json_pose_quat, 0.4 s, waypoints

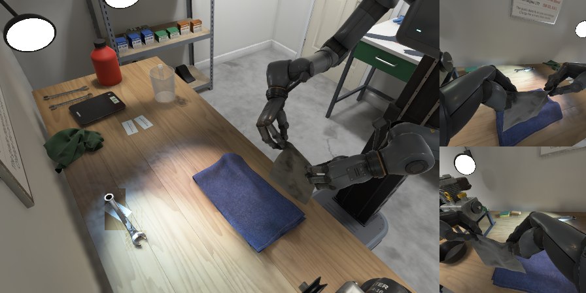R 587 -100 270, -2 72 -70, 100 2 -1, 0, tips 13 41 123, 24 52 125, 6 52 125, -13 47 121. L 584 15 268, 1 -70 -71, -100 -2 0, 0, tips 15 -48 120, 24 -55 125, 6 -57 125, -13 -50 121. Base. Camera 1070 255 829, -41 -57 -71, -83 56 3
{"right": {"position": [0.587, -0.100, 0.270], "rotation": [0.281, -0.645, -0.658, -0.270], "gripper": 0.000, "thumb": [0.013, 0.041, 0.123], "index": [0.024, 0.052, 0.125], "middle": [0.006, 0.052, 0.125], "ring": [-0.013, 0.047, 0.121]}, "left": {"position": [0.584, 0.015, 0.268], "rotation": [0.264, 0.659, -0.650, 0.271], "gripper": 0.000, "thumb": [0.015, -0.048, 0.120], "index": [0.024, -0.055, 0.125], "middle": [0.006, -0.057, 0.125], "ring": [-0.013, -0.050, 0.121]}, "base": [0.000, 0.000, 0.000]}

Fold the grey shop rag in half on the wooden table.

{"right": {"position": [0.588, -0.104, 0.269], "rotation": [0.281, -0.645, -0.658, -0.269], "thumb": [0.022, 0.076, 0.103], "index": [0.022, 0.027, 0.113], "middle": [0.006, 0.040, 0.118], "ring": [-0.012, 0.047, 0.121]}, "left": {"position": [0.586, 0.018, 0.266], "rotation": [0.264, 0.661, -0.648, 0.272], "thumb": [0.021, -0.071, 0.106], "index": [0.022, -0.034, 0.115], "middle": [0.006, -0.046, 0.119]}}
